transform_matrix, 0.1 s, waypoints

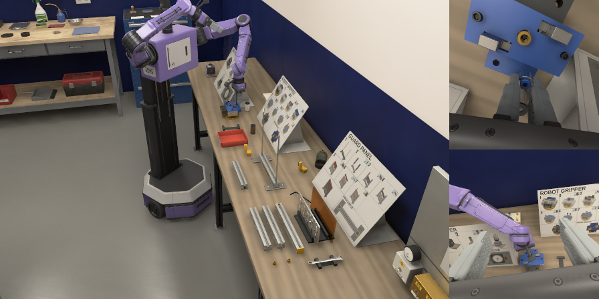R 389 48 560, 47 67 -57, 82 -57 0, 94. L 429 185 86, 0 0 -100, -89 45 0, 17. Base. Camera 1741 -1558 1138, -53 65 -54, 78 63 -2
right matrix: 0.331 0.819 0.469 0.389 0.468 -0.574 0.672 0.048 0.820 -0.003 -0.573 0.560; gripper: 0.094
left matrix: -0.450 -0.893 -0.001 0.429 -0.893 0.450 0.002 0.185 -0.001 0.002 -1.000 0.086; gripper: 0.017
base: 0.000 0.000 0.000

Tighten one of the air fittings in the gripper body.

right matrix: 0.334 0.815 0.474 0.389 0.466 -0.579 0.669 0.049 0.820 -0.003 -0.573 0.560
left matrix: -0.929 -0.371 0.000 0.433 -0.371 0.929 0.002 0.182 -0.001 0.002 -1.000 0.086; gripper: 0.000
